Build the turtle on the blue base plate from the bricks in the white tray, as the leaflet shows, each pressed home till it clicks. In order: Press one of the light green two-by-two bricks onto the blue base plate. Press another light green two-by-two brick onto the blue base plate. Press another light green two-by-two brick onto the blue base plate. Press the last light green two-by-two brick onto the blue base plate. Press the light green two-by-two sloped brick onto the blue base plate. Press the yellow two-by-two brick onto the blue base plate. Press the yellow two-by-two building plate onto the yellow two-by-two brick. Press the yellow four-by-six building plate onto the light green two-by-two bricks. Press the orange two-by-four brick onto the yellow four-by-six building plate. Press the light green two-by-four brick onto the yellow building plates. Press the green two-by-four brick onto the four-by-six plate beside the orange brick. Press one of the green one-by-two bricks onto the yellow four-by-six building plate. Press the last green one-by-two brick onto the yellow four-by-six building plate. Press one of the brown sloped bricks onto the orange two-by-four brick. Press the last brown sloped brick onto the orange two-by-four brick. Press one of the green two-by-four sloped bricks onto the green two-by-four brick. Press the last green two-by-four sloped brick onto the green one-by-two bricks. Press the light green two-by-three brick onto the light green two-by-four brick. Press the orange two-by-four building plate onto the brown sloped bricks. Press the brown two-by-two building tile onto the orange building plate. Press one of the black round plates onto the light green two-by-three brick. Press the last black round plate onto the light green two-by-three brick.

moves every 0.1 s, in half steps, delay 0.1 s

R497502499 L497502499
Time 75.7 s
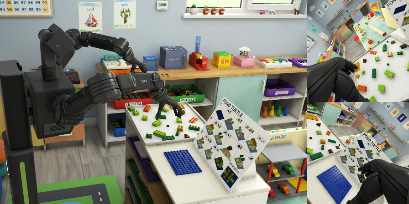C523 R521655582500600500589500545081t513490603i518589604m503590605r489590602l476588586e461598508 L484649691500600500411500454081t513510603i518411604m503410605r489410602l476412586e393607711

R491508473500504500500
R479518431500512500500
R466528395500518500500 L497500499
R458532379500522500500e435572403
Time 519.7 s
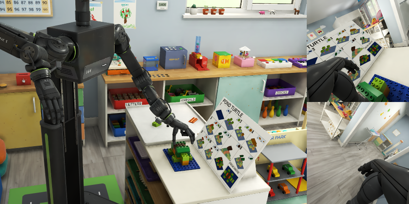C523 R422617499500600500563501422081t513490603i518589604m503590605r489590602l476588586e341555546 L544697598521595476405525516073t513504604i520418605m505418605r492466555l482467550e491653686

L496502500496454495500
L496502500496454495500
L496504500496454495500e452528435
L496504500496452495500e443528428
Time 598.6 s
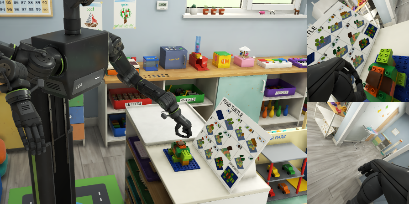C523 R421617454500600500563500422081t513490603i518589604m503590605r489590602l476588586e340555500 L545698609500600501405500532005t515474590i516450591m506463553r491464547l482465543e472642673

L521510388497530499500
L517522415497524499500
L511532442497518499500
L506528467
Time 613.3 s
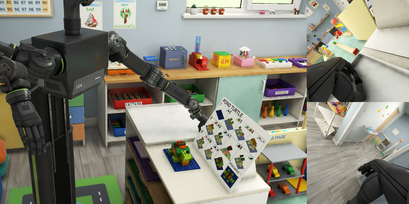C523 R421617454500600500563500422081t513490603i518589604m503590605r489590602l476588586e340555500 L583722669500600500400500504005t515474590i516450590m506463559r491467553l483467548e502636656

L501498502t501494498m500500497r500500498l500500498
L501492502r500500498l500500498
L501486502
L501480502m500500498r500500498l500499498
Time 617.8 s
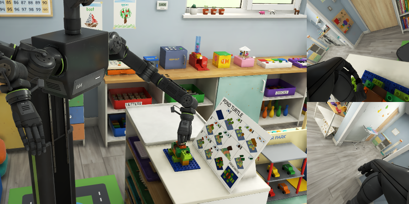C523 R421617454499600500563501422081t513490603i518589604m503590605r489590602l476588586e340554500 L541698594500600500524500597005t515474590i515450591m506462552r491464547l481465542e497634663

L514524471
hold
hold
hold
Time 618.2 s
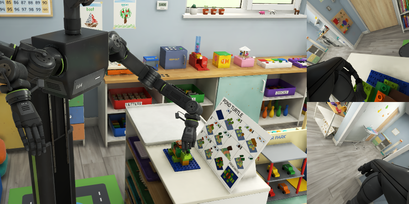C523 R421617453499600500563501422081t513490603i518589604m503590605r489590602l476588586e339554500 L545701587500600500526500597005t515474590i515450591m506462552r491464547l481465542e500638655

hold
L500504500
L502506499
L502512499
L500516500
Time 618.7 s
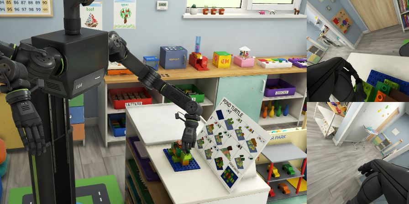C523 R421617454500600500563501422081t513490603i518589604m503590605r489590602l476588586e340554500 L545702587500600500526500597005t515474590i515450591m506462552r491464547l481465542e500639655

L500514500
L501510502
L503506501
L501506502
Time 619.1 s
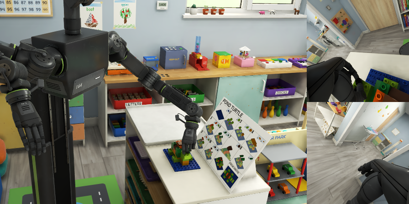C523 R421617454500600500563501422081t513490603i518589604m503590605r489590602l476588586e340554500 L545704586500600500526500597005t515474590i515450591m506462552r491464547l481465542e500639654

L501506502
L499506503
L499508503
L498508501
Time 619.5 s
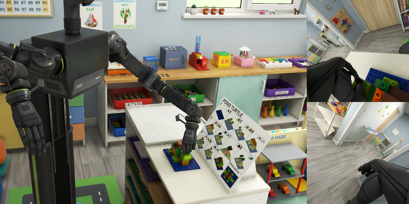C523 R421617453500600500563501422081t513490603i518589604m503590605r489590602l476588586e340554500 L545704586500600500526500597005t515474590i515450591m506462552r491464547l481465542e500640653

hold
hold
Lt500496499i501504498
Lt500499500i500502500
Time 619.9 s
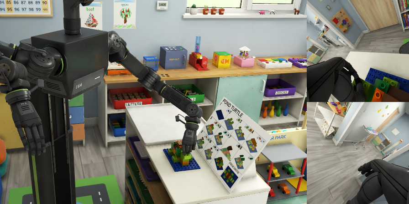C523 R421617453500600500563501422081t513490603i518589604m503590605r489590602l476588586e340554500 L545705586500600500526500597005t515474590i515450591m506462552r491464547l481465542e500640653

Lt500501500i500499500
Lt500501500
Lt501502499i500498500
hold
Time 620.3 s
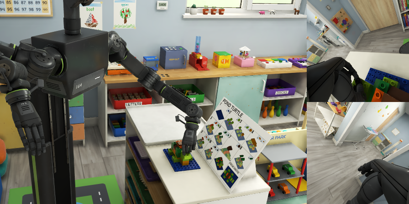C523 R421617453500600500563501422081t513490603i518589604m503590605r489590602l476588586e340554500 L545705586500600500526500597006t514475590i515450590m506462552r491464547l481465542e500640653

Lt500501500i499498501
hold
Li499498502
Lt501501501i500498502
L499502503i500497502
L499492503
L499482503t501501501i499497501
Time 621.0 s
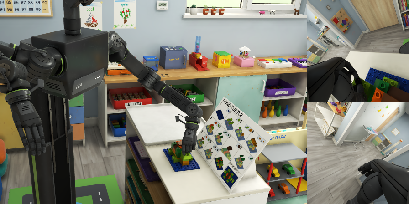C523 R421617453500600500563501422081t513490603i518589604m503590605r489590602l476588586e340554500 L545705586500600500526500597009t515476590i515448591m506462552r491464547l481465542e500640653

L500476500t500500501
L498478501t500499500m500501504r500501504l500501501
L498484501t499499500m500500505r500501503l500502504
Lm500500505r500501506l501503504
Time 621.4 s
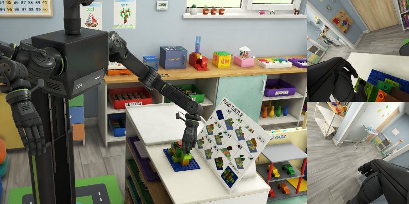C523 R421617454499600500563501422081t513490603i518589604m503590605r489590602l476588586e340554500 L545701587500600500526500597010t515476591i515445591m506463555r491465549l481465543e500639654

Lm499500505l501501505
Lm499501504r500501504
Lm500501504r500500502
Lm500500502l500500502
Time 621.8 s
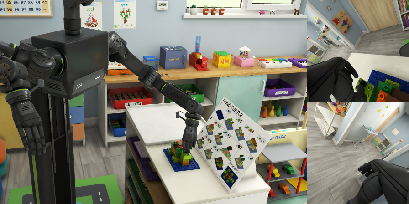C523 R421617454500600500563501422081t513490603i518589604m503590605r489590602l476588586e340554500 L545700587500600500526500597009t514476591i515445592m505463560r491466554l482467548e500638655

L500502500500494504500t500495500i501505500r500500501
L500500500502484510500
L500498500502474514500i500505500
L500498500502468516500i500505500
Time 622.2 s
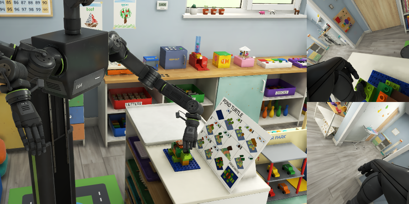C523 R421617454500600500563501422081t513490603i518589604m503590605r489590602l476588586e340554500 L545700586497600501521500598003t514472591i515449592m505463562r491466555l482467550e500638655

L498500501500464517500i500503500
L498500501500464517500t500499500
L501500502500464517500
L501500502499464518500t500496497i501506497r500500499l501500499
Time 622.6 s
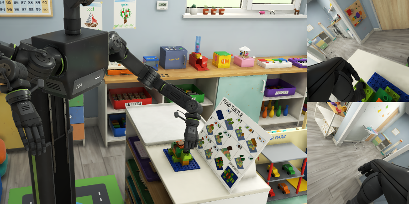C523 R421617454500600500563501422081t513490603i518589604m503590605r489590602l476588586e340554500 L545700586487599500500500600000t515471591i515452592m505463562r491466556l482467550e500638656

L501502502499464518500t500499500i500501500r501500500l501500500
L501502502497464519500t501496498i501504498e494496513
L501506502497472514500t501491496i501507496m500500498r500500498l500500498
L501514502t500500501i500498501m500500501r499500500l500500501
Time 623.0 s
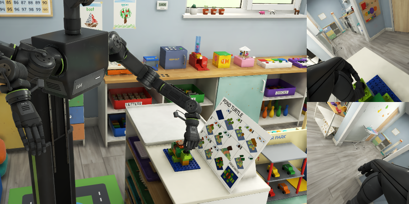C523 R421617454500600500563501422081t513490603i518589604m503590605r489590602l476588586e340554500 L545700586477597495479500598000t515467589i516456590m505463562r492466555l483467550e498639657

L499518503499492503500m500500501r500500501l500500501
L498518501r500500501
L498514501
L498512501
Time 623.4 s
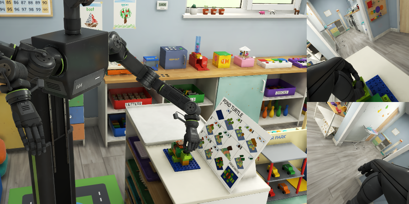C523 R421617454499600500563501422081t513490603i518589604m503590605r489590602l476588586e340554500 L545702586475596493474500597000t515468590i516453592m505463562r492466556l482467550e498639657

L499512503
L498514501
L498514501
Lt499501502
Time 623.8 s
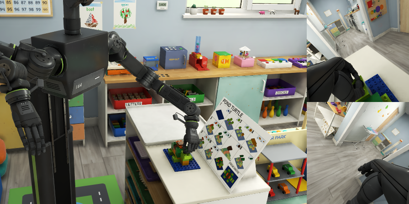C523 R421617454500600500563500422081t513490603i518589604m503590605r489590602l476588586e340554500 L545703586475597493474500596000t515467589i516453592m505463562r492466555l482467550e498640656

hold
L498504501t498502503
L500500500
L500496500t498503503
L505484502
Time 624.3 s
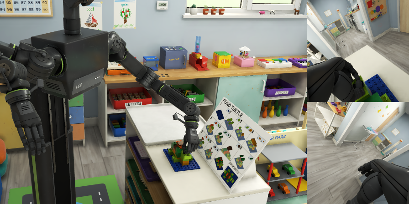C523 R421617454500600500563500422081t513490603i518589604m503590605r489590602l476588586e340554500 L545703586475597493474500596000t515467590i516453592m505463562r492466555l482467550e498640656

L516468507t499503502
L518464508t500501500
L513474506t501499499
hold
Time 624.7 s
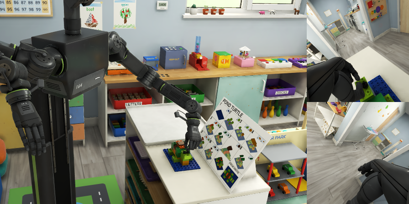C523 R421617454499600500563501422081t513490603i518589604m503590605r489590602l476588586e340554500 L547699587475597493474500597000t514470592i516453592m505463562r492466555l482467550e499638657

hold
hold
hold
L497496525
L494490550
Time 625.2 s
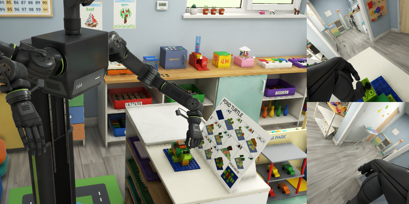C523 R421617454500600500563501422081t513490603i518589604m503590605r489590602l476588586e340554500 L548697587475597493474500597000t514469591i516453592m505463562r492466555l482467550e499638657

L494486569
L491484575
L491484575
L492486570
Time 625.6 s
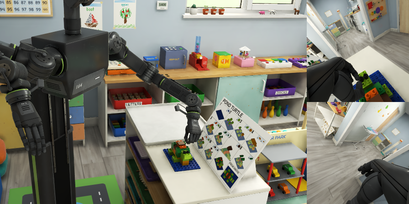C523 R421617454500600500563501422081t513490603i518589604m503590605r489590602l476588586e339554500 L547695595475597493474500597000t514468591i516453592m505463562r492466555l482467550e497634664

L494490550
hold
hold
hold
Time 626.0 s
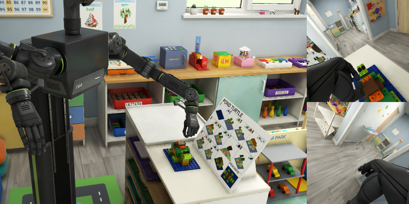C523 R421617454500600500563500422081t513490603i518589604m503590605r489590602l476588586e340554500 L546693605475597493474501597000t514468591i516453592m505463562r492466555l482467550e494630670

hold
L496476495t500505500i499494500
L489452489t499511500i498489500
L467440466t499515501i498485500
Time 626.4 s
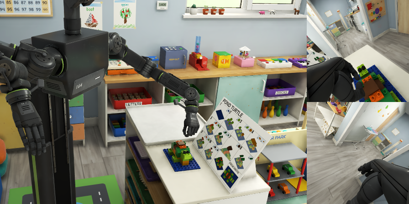C523 R421617454499600500563501422081t513490603i518589604m503590605r489590602l476588586e340554500 L546691605475597493474500597002t514471591i515450592m505463562r492466555l482467550e495630671

L441444446t499518500i498483500
L414448438t499517505i498483506
L397450449t499516509i499482512e490452539
L391452486t500515512i500485512e486420555
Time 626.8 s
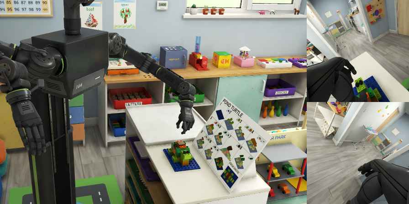C523 R421617454499600500563501422081t513490603i518589604m503590605r489590602l476588586e340554500 L536681597475597493474500597033t513491594i513428596m505463562r492466555l482467550e494625675

L394456526t502516507i500489506
L409462558t501510502i501493500
L428468572497502503500t499506500
L449476572i500497499
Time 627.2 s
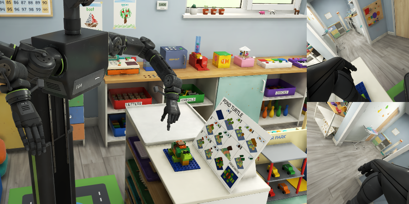C523 R421617454500600500563500422081t513490603i518589604m503590605r489590602l476588586e340555500 L520673601476597493474501596057t514508604i513414605m505463562r492466555l482467550e492608685

L469484562501502502500
L488492544
hold
hold
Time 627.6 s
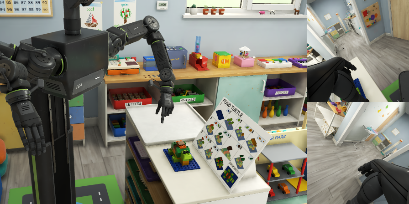C523 R421617453500600500563501422081t513490603i518589604m503590605r489590602l476588586e340555500 L514670611475597493475501597060t513510603i513411604m505463562r492466555l482467550e495581685

hold
hold
hold
L497504499500498500500
hold
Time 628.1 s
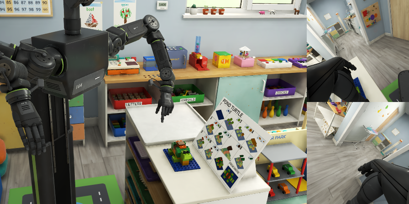C523 R421617454500600500563500422081t513490603i518589604m503590605r489590602l476588586e340555500 L514670612475596493475501597060t513510603i513411604m505463562r492466555l482467550e495579685

L498502501
hold
hold
hold
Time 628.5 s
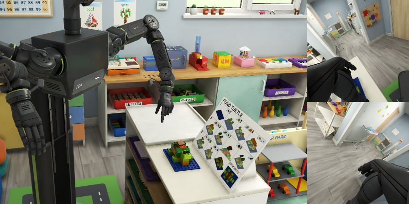C523 R421617454500600500563500422081t513490603i518589604m503590605r489590602l476588586e340555500 L514670612475596493474501597060t513510603i513411604m505463562r492466555l482467550e495579685

hold
hold
hold
hold
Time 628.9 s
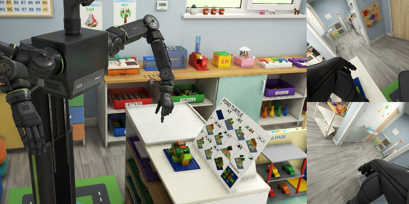C523 R421617454500600500563500422081t513490603i518589604m503590605r489590602l476588586e340555500 L514670612475596493474501597060t513510603i513411604m505463562r492466555l482467550e495579685

hold
hold
hold
hold
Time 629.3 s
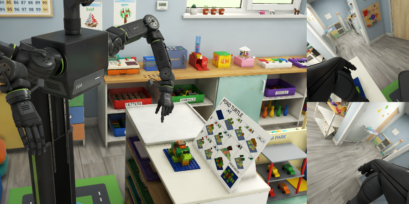C523 R421617454500600500563500422081t513490603i518589604m503590605r489590602l476588586e340555500 L514670612475596493474501597060t513510603i513411604m505463562r492466555l482467550e495579685

done
